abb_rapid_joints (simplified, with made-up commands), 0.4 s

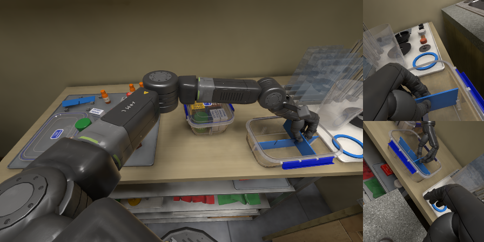R joints 96 76 -76 88 117 -79 -47, 460 -399 1021, 0 0 -100, 50 86 0, 96, tips 15 -12 123, 21 106 124, 4 106 125, -13 107 122, -28 104 102. L joints 88 16 -90 76 91 -36 17, 561 -112 921, -12 -36 -93, -70 69 -18, 2, tips 15 -43 123, 21 -56 126, 4 -63 125, -13 -59 123, -28 -65 110. Torso joints 253. Base. Head 34 43. Camera 99 43 1342, 56 41 -73, 55 -83 -4
T_ROB_R: MoveAbsJ [95.9,76.2,-76.1,88.3,116.9,-79.5,-46.5], v10, fine, tool0;
T_ROB_R: g_MoveTo 96.0;
T_ROB_R: Set_thumb [15.0,-12.1,123.1];
T_ROB_R: Set_index [21.1,105.7,124.2];
T_ROB_R: Set_middle [4.0,106.3,125.3];
T_ROB_R: Set_ring [-12.5,106.7,121.6];
T_ROB_R: Set_little [-28.1,104.4,102.2];
T_ROB_L: MoveAbsJ [88.4,15.8,-90.2,75.5,91.3,-36.1,17.3], v10, fine, tool0;
T_ROB_L: g_MoveTo 1.6;
T_ROB_L: Set_thumb [14.8,-42.8,122.5];
T_ROB_L: Set_index [20.7,-56.2,125.9];
T_ROB_L: Set_middle [4.1,-62.5,125.1];
T_ROB_L: Set_ring [-12.8,-59.0,122.7];
T_ROB_L: Set_little [-27.9,-65.2,109.5];
Set_torso [252.5];
Set_base [0.0,0.0,0.0];
Set_head [33.5,43.0];

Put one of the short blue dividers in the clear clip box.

T_ROB_R: MoveAbsJ [96.1,76.2,-76.1,88.3,116.9,-79.6,-46.4], v10, fine, tool0;
T_ROB_R: Set_thumb [14.9,-12.0,123.1];
T_ROB_R: Set_index [21.1,105.6,124.3];
T_ROB_L: MoveAbsJ [90.2,15.9,-90.2,76.0,92.3,-37.0,17.8], v30, fine, tool0;
T_ROB_L: g_MoveTo 6.6;
T_ROB_L: Set_thumb [15.1,-39.7,122.0];
T_ROB_L: Set_index [20.8,-58.9,125.2];
T_ROB_L: Set_middle [4.1,-65.7,125.1];
T_ROB_L: Set_ring [-12.8,-62.3,122.8];
T_ROB_L: Set_little [-27.9,-68.3,109.5];
Set_torso [251.6];
Set_base [-0.2,0.1,0.0];
